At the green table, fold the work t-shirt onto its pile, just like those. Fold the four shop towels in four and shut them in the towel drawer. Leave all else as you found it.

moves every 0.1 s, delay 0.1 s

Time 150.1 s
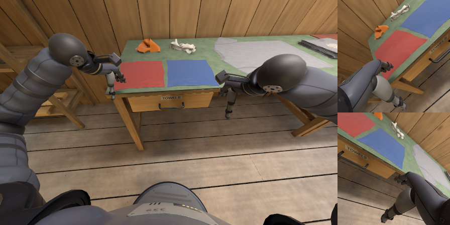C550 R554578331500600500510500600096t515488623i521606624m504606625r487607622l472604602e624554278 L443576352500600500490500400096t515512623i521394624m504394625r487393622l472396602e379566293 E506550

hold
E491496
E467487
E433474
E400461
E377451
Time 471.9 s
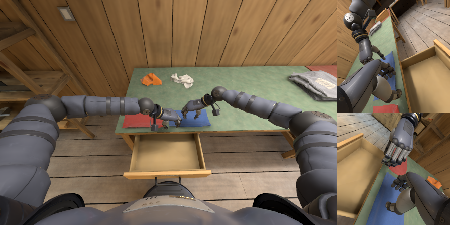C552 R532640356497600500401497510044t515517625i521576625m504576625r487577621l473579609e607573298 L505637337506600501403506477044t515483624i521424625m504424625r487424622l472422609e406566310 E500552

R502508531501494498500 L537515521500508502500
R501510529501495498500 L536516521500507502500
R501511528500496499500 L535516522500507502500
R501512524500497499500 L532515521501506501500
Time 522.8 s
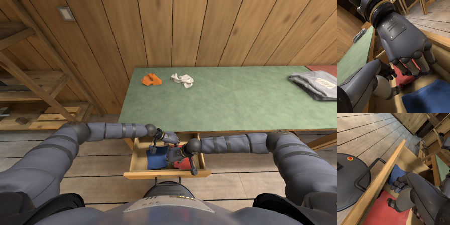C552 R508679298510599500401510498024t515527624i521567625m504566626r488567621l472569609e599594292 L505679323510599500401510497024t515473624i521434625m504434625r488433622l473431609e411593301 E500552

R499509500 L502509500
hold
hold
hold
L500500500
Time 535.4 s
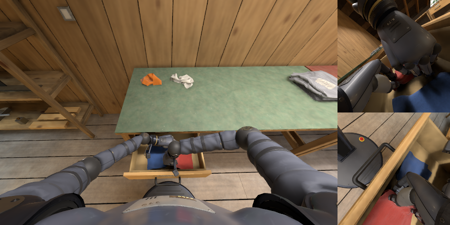C552 R508688299550587501413550498000t515538625i521553626m503553626r488547622l472549610e577600300 L508689325549587501413549498000t517460625i522446626m508450627r488453622l472451609e419619276 E500552

R506492501500500501500 L505491500500500501500
R511482501500500503500 L511481500500500503500
R515472501500500506500 L515471501500500506500
R516465500499500507500 L516465501500500508500e484477527
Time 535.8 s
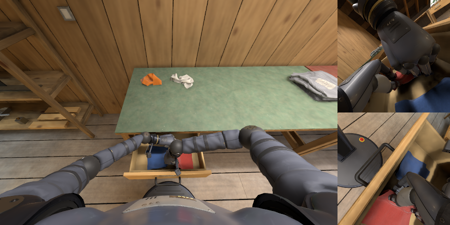C552 R511684299547588501412547498000t515538625i521553626m503553626r488547622l472549610e585596299 L511684325547588501412547498000t517460625i522446626m508450627r488453622l472451609e416616279 E500552

R515460500499500508500 L515460501500500508500e484468535
R512459500500500509500 L512459500499500509500e488461539
R509458500500500510500 L509458500499500510500
R506459500499500511500 L506458500499500510500
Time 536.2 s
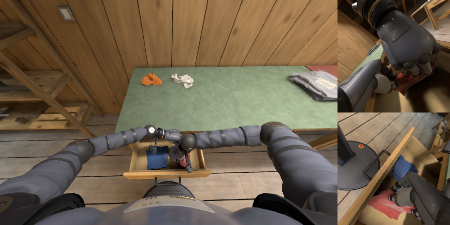C552 R516669299537593501407537498000t515538625i521553626m503553626r488547622l472549610e596589298 L515669325537593501407537498000t517460625i522446626m508450627r488453622l472451609e411605291 E500552

R501459499499500510500 L500458499499499510500
R494460499499500509500 L493459499499499510500
R485462500500500508500e504485505 L485462500499500509500
R479465500500500508500 L479465500499500508500
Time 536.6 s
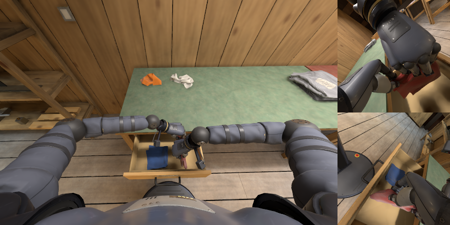C552 R516652299522597501403522498000t515538625i521553626m503553626r488547622l472549610e605581295 L515652325522597501403522498000t517460625i522446626m508450627r488453622l472451609e408588303 E500552

R473469499499500508500 L474469500499500508500
R470474499499500508500 L470473499499500508500e480473500
R466482499499500509500 L466481499499500509500e479475497
R462488499500500509500 L463489499499500509500e479480493
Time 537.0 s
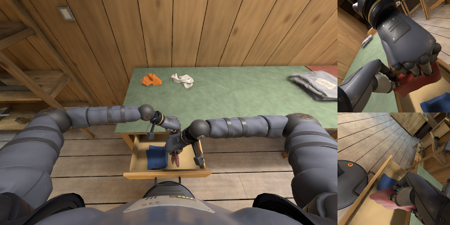C552 R505638299511599500401511498000t515539625i521553626m503553626r488548622l472549610e603578299 L504638325511599501401511497000t517460625i522446626m508450627r488453622l472451609e401576305 E500552

R460493498500500508500 L460494499500500508500e478484489
R459495499500500508500 L459495499500500508500
R459497499500500507500 L459496499499500507500
R460497499500500507500 L460497499499500507500
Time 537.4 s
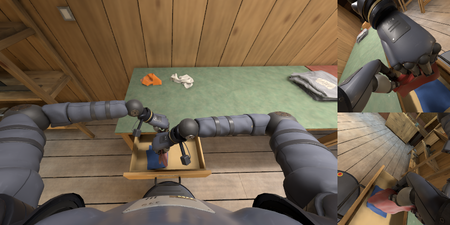C552 R486634298497600500400497497000t515539625i521553626m503553626r488548622l472549610e589584305 L485634324497600500400497497000t517460625i522446626m508450627r488453622l472451609e388567298 E500552

R460498498500500507500 L460498499500500507500
R460499499500501507500 L460498499500500507500
R459499498500500507500 L460499498499501507500
R459499499500500507500 L459500499499501507500e483487483
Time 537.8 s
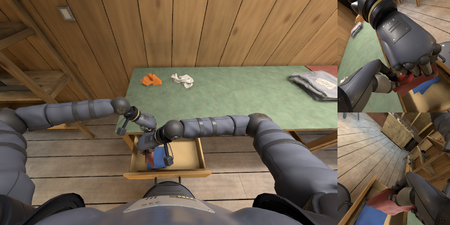C552 R470634298489599499401489498000t515539625i521554626m503553626r488548622l472549610e579589307 L470634324489599500401489497000t517460625i522446626m508450627r488453622l472451609e382564292 E500552

R460501499500500507500 L459501499500500507500
R460502499500500508500 L460502499500500508500
R460502498500500508500e471511497 L460502499500500508500
R461503499500501509500e473511495 L461504499500500509500
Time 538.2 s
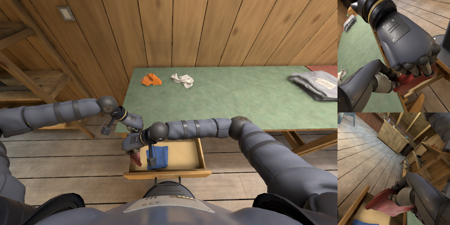C552 R452634298479598499402479497000t515539625i521554626m503553627r488548622l472549610e566594307 L452634323479598500402479498000t517460625i522446626m508450627r488453622l472451609e375560285 E500552

R467508499500501509500 L467509499499500509500
R475513499500500509500 L475513499499500509500
R485515500501500508500 L484514500500500507500
R492513500501500506500i498477490 L491512500500500506500
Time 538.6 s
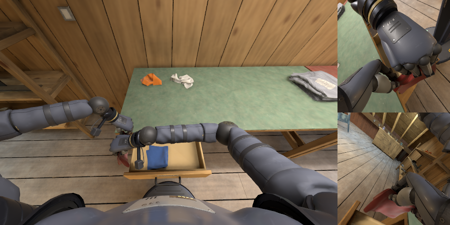C551 R438637297467594498406467498000t515539625i521554627m503553627r488548622l472549610e556599304 L437637323467594499406467498000t517460625i522446626m508450627r488453622l472451609e372559280 E500552

R497508499 L497507500
L499502500
hold
hold
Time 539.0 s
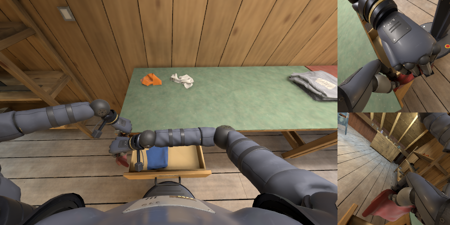C552 R435641297462593499407462498000t515539625i522554627m503553627r488548622l472549610e555602302 L434641323462593499407462498000t517460625i522446626m508450627r488453622l472451609e372560280 E500552

hold
hold
hold
L501499500
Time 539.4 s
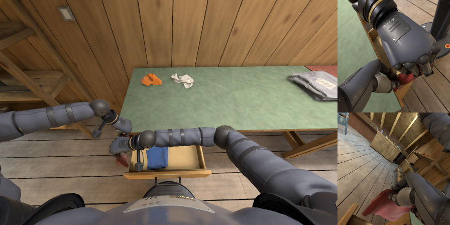C552 R435641297462593499407462498000t515539625i522554627m503553627r488548622l472549610e555602302 L434641323462593499407462498000t517460625i522446626m508450627r488453622l472451609e372560280 E500552

hold
hold
hold
hold
hold
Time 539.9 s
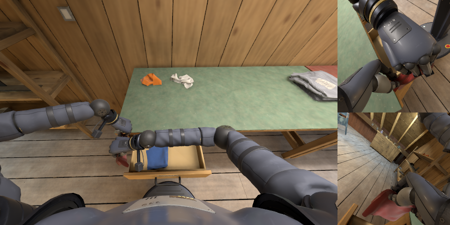C552 R435641297462593499407462498000t515539625i522554627m503553627r488548622l472549610e555602302 L435641323462593499407462498000t517460625i522446626m508450627r488453622l472451609e372560280 E500552

hold
R497505500500500501500 L498505500500500501500
R495510500500500502500 L496511501500500502500
R496517500499500503500 L496518501500500503500
R498521501500500503500 L497522500500500503500
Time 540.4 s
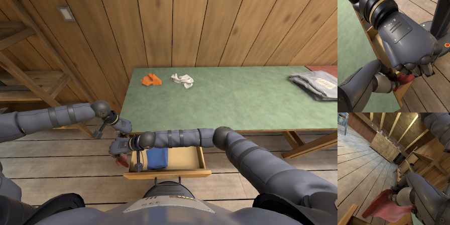C551 R434645297460592499408460498000t515539625i522554627m503553627r487548622l472549610e554603301 L433645323460592499408460498000t517460625i522446626m508450627r488453622l472451609e373561281 E500552

R501524501500500503500 L501524500500500503500
R505524500500500503500 L505523500500500503500
R510522500500500503500 L510521500500500503500
R514519500500500503500 L514519500500500503500
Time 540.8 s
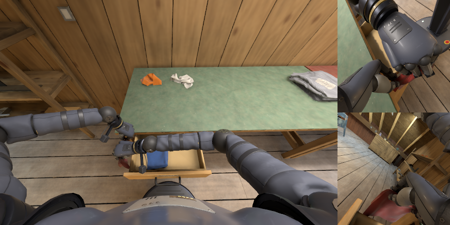C552 R435654297457590499410457498000t515539625i522554627m503553627r487548622l472549610e555605299 L434654323457590499410456498000t517460625i522446626m508450627r488453622l472451609e375565284 E500552

R519515500 L519515500e515508517
R522512501500500502500 L522512500500500502500
R523510501500500502500 L523510501
R522510501500500502500 L522510501500500502500
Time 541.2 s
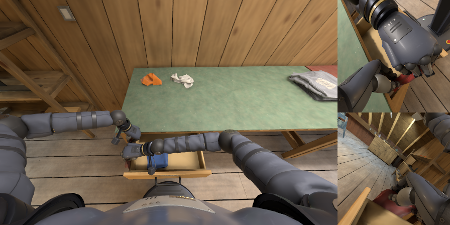C552 R442660298454589499411454498000t515539625i522554627m503553627r488548622l472549610e561605299 L442659323454589498411454498000t517460625i522446626m508450627r488453622l472451609e381568291 E500552

R522511500499500502500 L522511500500500502500
R522512500499500502500 L522512500500500502500
R522512500500500502500 L521512501500500502500
R522513500500500502500 L521512501501500502500
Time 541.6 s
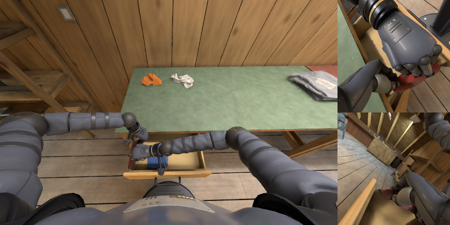C552 R453665298451587499413451498000t515539625i522554627m503553627r488548622l472549610e569601301 L452665324451587498413451498000t517460625i522446626m508450627r488453622l472451609e391574298 E500552

R521513500 L521512500
R520513501 L521513500
R520513500 L520513500
R520514501 L520513501
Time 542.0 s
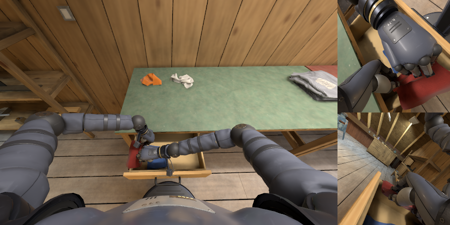C552 R460670298450586498414450498000t515539625i522554627m503553627r487548622l472549610e572599302 L460670324450586499414450497000t517460625i522446626m508450627r488453622l472451609e397578301 E500552

R520515500 L520514501
R519515500 L520515500
R519515500 L519515500e521509507
R519515500 L519515500
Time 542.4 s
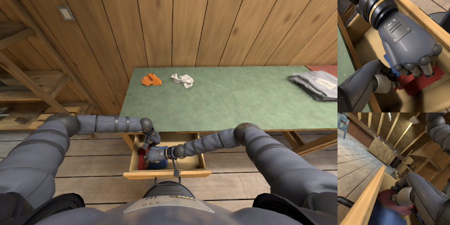C552 R469676298450586498414450498000t515539625i522554627m503553627r488548622l472549610e575597302 L469676324450587499414450497000t517460625i522446626m508450627r488453622l472451609e405584304 E500552

R519516501 L519515501
R519515500 L519515501
R517513500 L517512501
R515511500 L515510500
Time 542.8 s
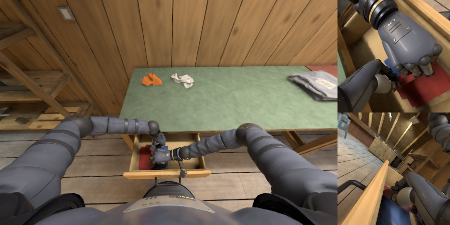C552 R477682298450586498414450498000t515539625i522554627m503553627r488548622l472549610e577597302 L476683324450586499414450497000t517460625i522446626m508450627r488453622l472451609e414588306 E500552

R512508500 L512508500
R509505500 L509506500
R505503500
hold
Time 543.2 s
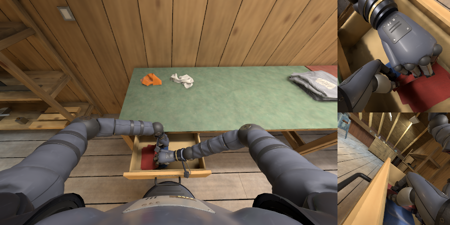C552 R481686299450586498414450498000t515539625i522554627m503553627r487548622l472549610e579597301 L481686324450587499414450497000t517460625i522446626m508450627r488453622l472451609e419591306 E500552

hold
hold
hold
R500499500 L501499500i497520491
Rt503526488i498487495m501494496r500504500l499505500 Lt501474488i498513494m496507495r499495500l499496501
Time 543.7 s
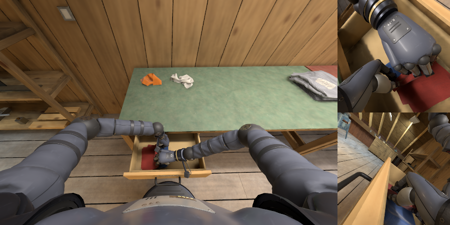C552 R482686299450587498414450498000t515539625i522554627m503553627r487548622l472549610e579597301 L481686324450587499413450497000t517460625i522446626m508450627r488453622l472451609e419591306 E500552

R501498500t501505496i499501498m501505498r499514501l498510501 L501499500t499495496i499497499m496495498r500490500l499489501
R502498500t500490499i499511499m501511499r500516500l499516500 L501498500t498511499i499492498m497487498r499479502l500483500
R502498500t500487499i499512499m500512499r501511500l501516500 L502498500t499515500i499488499m499488500r500485501l500486500
Rt500484501i500513499m500510500r501508499 L502498500t499517500i499488499m499487499r500490499l501492499
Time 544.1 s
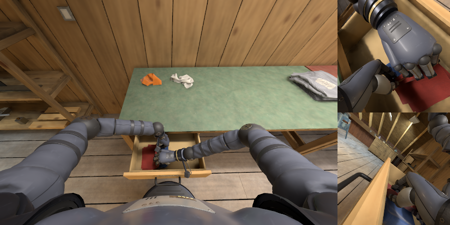C552 R482685299450587498414450498003t515539623i521557626m504558625r487559622l471558610e579597301 L482685325450587499413450497000t516459623i522443626m504445625r487443622l471441610e420591306 E500552

R501499500t500493501i500505500m500504500l501505499 Lt500507500i500494500m500494499l501495500
Li500499500m500497499
Rt500502500m500499500 Lt500499501
Ri500499500
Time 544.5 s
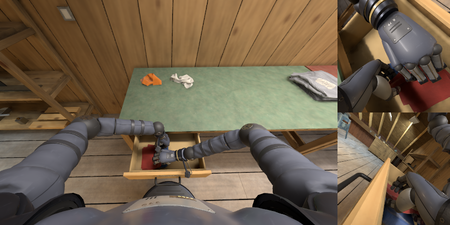C552 R482685298450586498414450498026t515526625i521567625m504567625r488567621l473569609e580597301 L482685325450587499413450497026t515474624i521433625m504433625r487433621l472431610e420591306 E500552

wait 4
L500500499
hold
hold
hold
R507492500 L507492500
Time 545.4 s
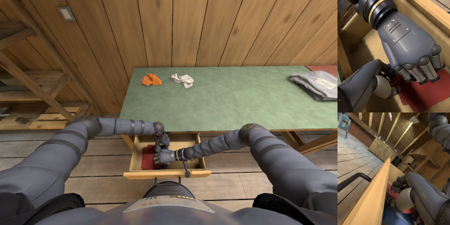C552 R482685299450586498414450498024t515527624i521567625m504566625r488567621l473569609e580597301 L482685324450587499413450497025t515473625i521434625m504433625r487433621l472431610e420591306 E500552

R514482500500500498500 L514483500500500498500
R517470501501500494500 L518471501500501495500
R516462500500500491500 L516462500500500491500
R516458500500501489500 L509456501500499488500e476481501
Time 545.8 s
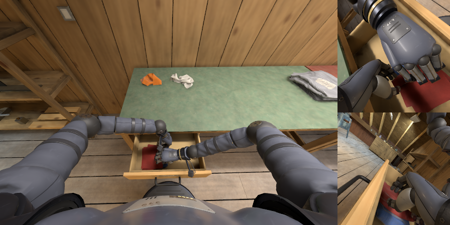C552 R487678299453588499412453498024t515527624i521567625m504566625r488567621l473569609e587591302 L487678324453588499412453498025t515473625i521434625m504433625r487433621l472431610e420589307 E500552

R517458501500501488500 L498457499500498486500e466480496
R521461502500503489500 L486459500501497485500
R525465503500506491500 L477462500501494485500
R528469503499508493500 L472466499501492486500
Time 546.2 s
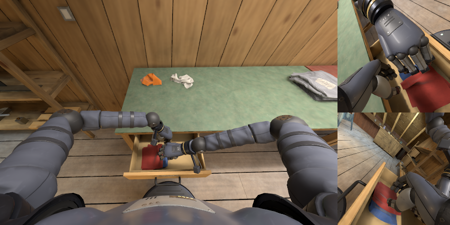C552 R496661299468595500405468500024t515527624i521567625m504566625r488567621l473569609e601581299 L488660324471596499404471495025t515473625i521434625m504433625r487433621l472431610e406581306 E500552

R528472504499509495500 L471470498501491487500
R526475507500510498500 L471475500501490487500
R525478510500510499500 L472478502501489488500
R525479514500511500500 L474480505502489489500
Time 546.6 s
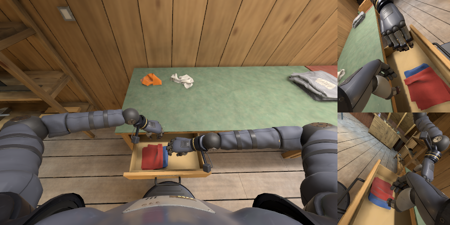C552 R508649302476597503404475513024t515527624i521567625m504566625r488567621l473569609e615577288 L476647324491600499402491482025t515473625i521434625m504433625r487433621l472431610e386575293 E500552

R524479517500512500500 L475481508503489490500
R523481520500512500500 L476482510503488490500
R521483523500512501500 L477484512503487490500
R520484527500513501500 L477485515504486491500
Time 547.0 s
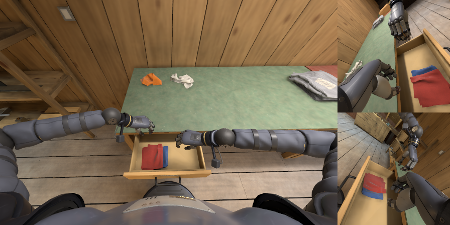C551 R518640309477597507407476529024t515527624i521567625m504566625r488567621l473569609e623571279 L466639327507600503406507466025t515473625i521434625m504433625r487433621l472431610e374571280 E500552

R519485529500514501500 L478487517504486493500
R518487531501514501500 L479488518504486493500
R517489533501515501500 L480489520504486494500
R516490535501515502500 L481491521504486495500
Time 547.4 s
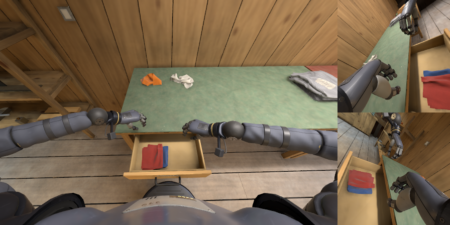C552 R526633321477596512415474547024t515527624i521567625m504566625r488567621l473569609e627568274 L457633335517598511417521448025t515473625i521434625m504433625r487433621l472431610e369568271 E500552

R515491536502515502500 L482493522504485495500
R514493537502515502500 L482494524504484496500
R512494537502515502500 L483495524503485497500
R509496535503514502500 L486497522503486497500
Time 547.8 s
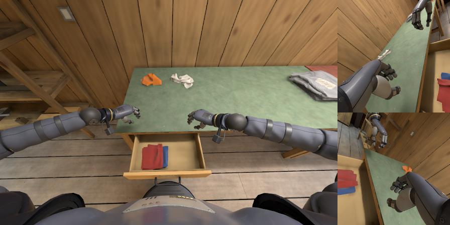C552 R533630336478596519429471564024t515527624i521567625m504566625r488567621l473569609e627570272 L450629345521596521432529433025t515473625i521434625m504433625r487433621l472431610e367568267 E500552

R508498531503513502500 L488498520502488498500
R506499523502510501500 L491499515501490499500
R504499516502506501500 L495499510501493500500
R502500508501503501500 L498500505
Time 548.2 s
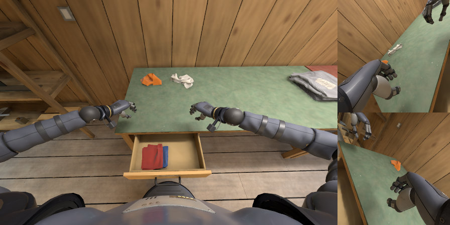C552 R536628349479594526442467575024t515527624i521567625m504566625r488567621l473569609e625575274 L444628353520594527446533423025t515473625i521434625m504433625r487433621l472431610e368571266 E500552

L499500502501499500500
R500500500
hold
B501500500
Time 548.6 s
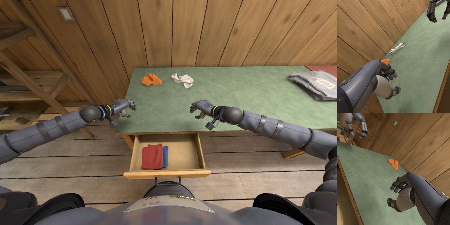C552 R537628352479594527445466576024t515527624i521567625m504566625r488567621l473569609e624576274 L444628355519594529448534422025t515473625i521434625m504433625r487433621l472431610e368572266 E500552

B508500500
B520500500
B535500500
B547500500
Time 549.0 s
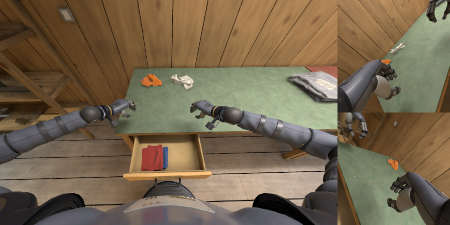C551 R537628352479594528444465576024t515527624i521567625m504566625r488567621l473569609e624576276 L444628355519594529448535422025t515473625i521434625m504433625r487433621l472431610e368573268 E500552

B556500500
B560500499
B561500499
B558500500
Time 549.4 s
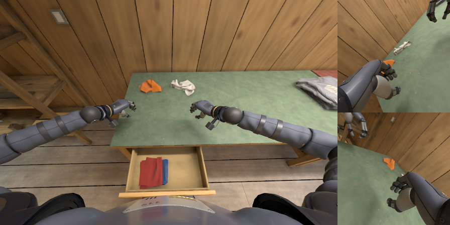C552 R537628352479594527444466576024t515527624i521567625m504566625r488567621l473569609e624576274 L444628354519594529448534422025t515473625i521434625m504433625r487433621l472431610e368572266 E500552

B552500500
B541500500
B528500500
B513500500
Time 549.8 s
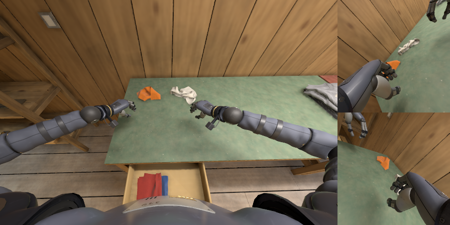C552 R537629351479594527444466576024t515527624i521567625m504566625r488567621l473569609e624576273 L444629354519594528448534422025t515473625i521434625m504433625r487433621l472431610e368572265 E500552

hold
hold
hold
hold
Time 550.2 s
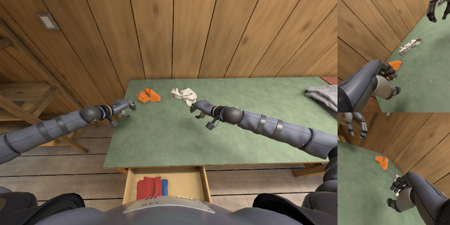C551 R537628352479594527444466576024t515527624i521567625m504566625r488567621l473569609e624576275 L444628355519594529448534422025t515473625i521434625m504433625r487433621l472431610e368572267 E500552

R500501502
hold
hold
L500499508499499501500
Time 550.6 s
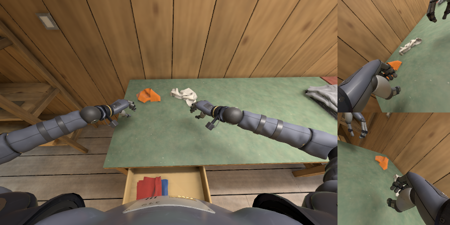C552 R537628352479594527444466576024t515527624i521567625m504566625r488567621l473569609e624576274 L444628354519594528448534422025t515473625i521434625m504433625r487433621l472431610e368572266 E500552

L501500519498497501500
L502502530497495502500
L501503536496494502500
L501503539496493503500
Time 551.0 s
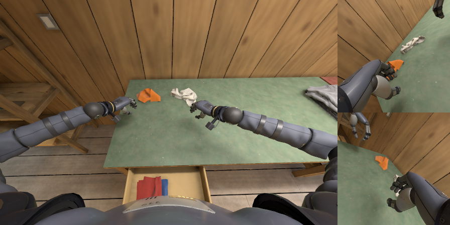C552 R537628352479594527444466576024t515527624i521567625m504566625r488567621l473569609e624576274 L444629362516595527451531419025t515473625i521434625m504433625r487433621l472431610e371574271 E500552

L501504539496493503500
L501506538495493503500
L500508538495492503500
L500512537495492503500
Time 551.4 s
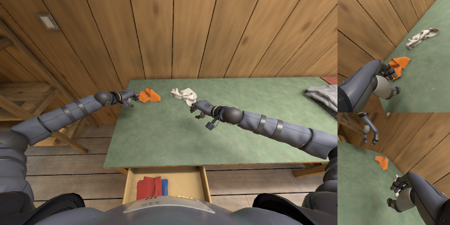C552 R537628352479594527444466576024t515527624i521567625m504566625r488567621l473569609e624576274 L444631380509598520459522411025t515473625i521434625m504433625r487433621l472431610e382578287 E500552

L500515535495493502500e528503529
L500518529495493502500
L499517524496494502500
L499515517497495502500
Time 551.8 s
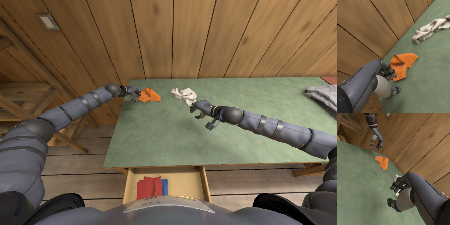C552 R537628352479594527444466576024t515527624i521567625m504566625r488567621l473569609e624576274 L444638393505599513468514406025t515473625i521434625m504433625r487433621l472431610e394580298 E500552

L499510512498497501500
L500505506
hold
hold
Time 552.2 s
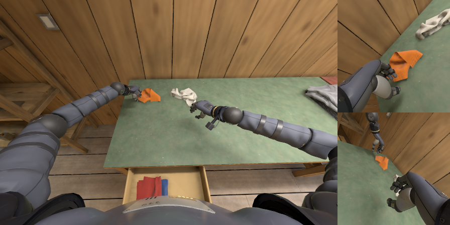C552 R537628352479594527444466576024t515527624i521567625m504566625r488567621l473569609e624576274 L444642398503599510471511405025t515473625i521434625m504433625r487433621l472431610e398581300 E500552

hold
L505501503501502500500t500498499i500499500m500499500r500501500l500501500
L511501506503504499500t501494499i500501500m500500501
L518502510504506498500t500499500m500502501
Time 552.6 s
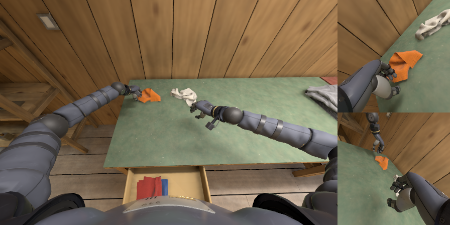C551 R537628352479594527444466576024t515527624i521567625m504566625r488567621l473569609e624576274 L445642399504599511470512405024t515472624i521433625m504433625r487433621l472431610e398581301 E500552

L521504512505508498500t500496499m500501500
L523506513506509498500t500502500m500501499
L522508512506509498500
L522510512506509497500
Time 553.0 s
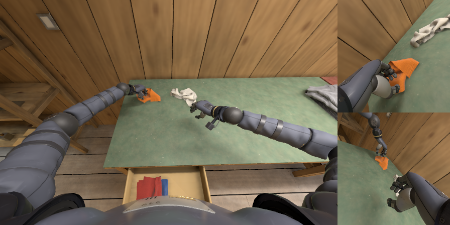C552 R537628352479594527444466576024t515527624i521567625m504566625r488567621l473569609e624576274 L454644404508598518459520411020t515470624i521434625m504434625r487434621l472432610e404583304 E500552

L522511512506508497500m500500501
L521512512505508497500
L519514511505507498500
L512517507504505499500
